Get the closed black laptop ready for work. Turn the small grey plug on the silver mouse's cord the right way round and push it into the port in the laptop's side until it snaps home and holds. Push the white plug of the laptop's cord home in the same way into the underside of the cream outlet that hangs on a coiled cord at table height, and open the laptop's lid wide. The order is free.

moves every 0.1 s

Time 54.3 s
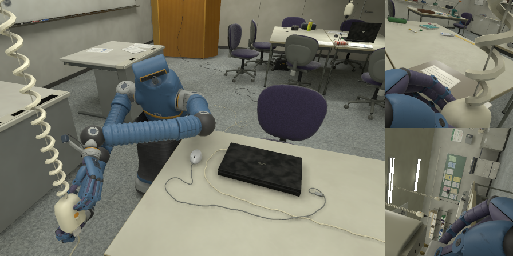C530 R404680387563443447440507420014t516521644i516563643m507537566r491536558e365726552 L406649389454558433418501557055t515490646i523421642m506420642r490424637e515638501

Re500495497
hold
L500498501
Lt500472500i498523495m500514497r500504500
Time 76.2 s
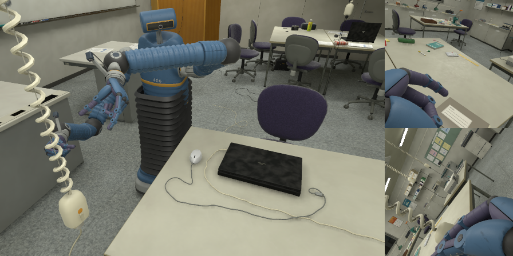C530 R386635441585480452454514412000t516532644i516551643m506534581r491532571e345701596 L429588413452557433418500558085t515527639i515389643m507466580r491468570e540562525

R504500499501504504500e494495498 L509498503502501507500t500490503i500506500e509496504
R509502496502506507500e491492497 L518500503504502513500t500488502i500509500
R514502493503509511500e495491494 L527499505506502520500t500490503i500510500
R518504492504511513500e502492491 L534501506508502526500t500490501i500510500
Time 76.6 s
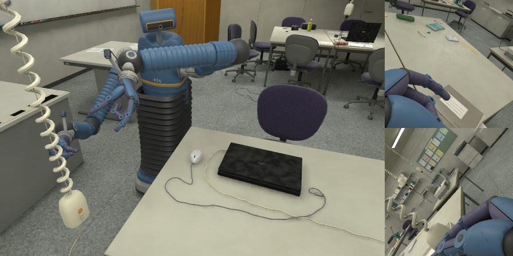C530 R391638438581493442443511419000t516532644i516551643m506534581r491532570e343699595 L437588414439549438422477559065t515513643i515401643m507466580r491468570e551564528

R518504491504512514500e511495489 L540503507511501532500t500488500i500510499
R517505491504512514500e513494488 L541504508513499536500t500489499i500511500
R517506491504512514500e507490487 L540505508514497537500t500498498i500511500
R516505491504512514500e507488486 L538505508515496536500t500498500i500511500
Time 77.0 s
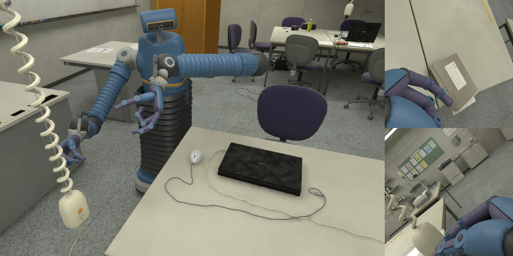C530 R398642433569512429428502431000t516532644i516551643m506534581r491532570e346696591 L453590417421523443446430547051t515506645i515415642m507466580r491468570e574578533

R516505491503512514500e517492485 L536506509516496536500t500496498i500510500
R517505490503512514500e526495484 L535506509516495536500t500493499i499510500
R518506490504513514500e530495483 L534507509516494535500t500494500i500511500
R519505490504513514500t499500499 L533507509517493535500t500492501i500511500
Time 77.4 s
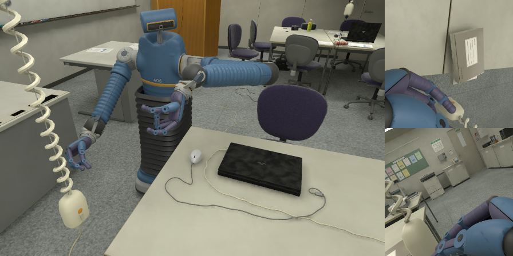C530 R405647427550530419417489445000t516532644i516551643m506534581r491532570e354694584 L469592420422495438488403523036t515498643i515429642m507465580r491468570e591592541

R519505490504512514500 L532507509517492535500t500490501i500505500
R518506490504512514500t499499499 L531508509517492534500t499489501i500505500
R519507490504512514500e526486482 L530508510518492533500t499488501i500504500e524521520
R519507489504512514500e517477480 L529507510518492533500t499498500i500503499e522517521
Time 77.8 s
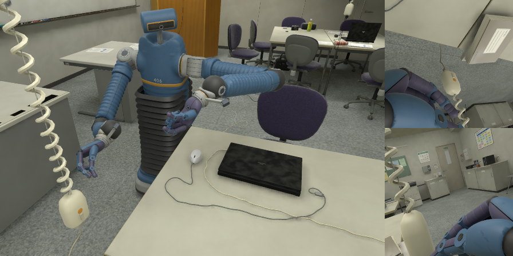C530 R412651422528543414413474459000t517534644i516551643m506534581r491532570e365690577 L484595422438478424537407497023t516487644i515435642m506464580r491468570e603602550

R518507488504512514500e511470478 L528507509518492533500t499497501i500505499m500501497r500500498e520517520
R514507485503511513500e511466477 L528507509518491533500t499498500i500501500m500502500r500500501
R510509481503510511500e514465477 L528508509518491533500t499496500i500499501r500500501
R506509478503509510500e517462477 L527506510518491533500
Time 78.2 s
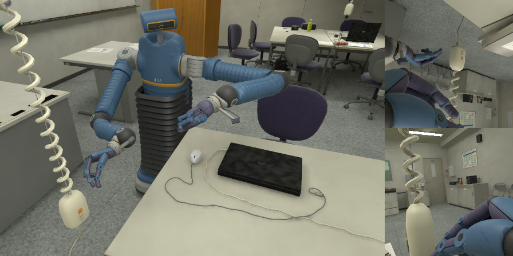C530 R416655415508550414413461470000t517534644i516551643m506534581r491532570e369676568 L496598424459476412574434484022t516487644i515437642m506464580r491468571e612608560

R504510478503508509500t498498500e519463478 L528507510518490533500t499496500i500499500
R502507480503506508500e520467482 L526505509517490531500t499495500
R499504486502504505500e516476487 L522505508515492528500
R498500491501502502500e512483492 L518502508513493525500t499499500i500502499
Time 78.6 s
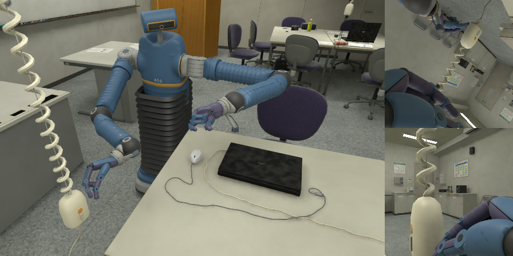C530 R416660406493553415415452477000t516532644i516551643m506534581r491532570e375663561 L511604426483488402598485485019t516484644i515436642m506464580r491468571e619610568

R497499494e509488494 L517503508512493522500t499497500i500504499m500501498r500500497
R497497496500500500500e508490495 L514500508511493520500i500500501m500501501r500501500
R497498496e507491496 L513501507510493518500t499496500i500501500m500501500r500500499e505496508
R497499496e507491496 L515502506510493519500t499499500i500498500m500501501r500500502e505503508
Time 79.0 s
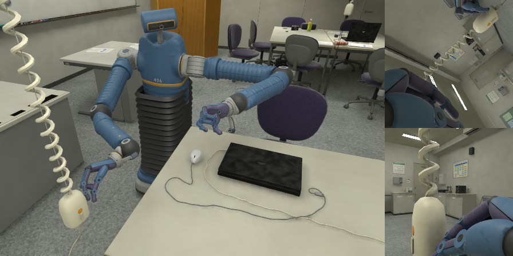C530 R415660403493553416415452477000t516532644i516551643m506534581r491532570e375659559 L519607428495502400599516495017t516483644i515438642m506464580r491469570e622607574

R497499496e507491496 L520506507513491524500t499498500i500499500e506507510
R496496496e507489495 L525505508515489530500r500500501e507508512
R497496497e506489496 L529507508517487533500
R498498498e505490496 L530508507516487533500
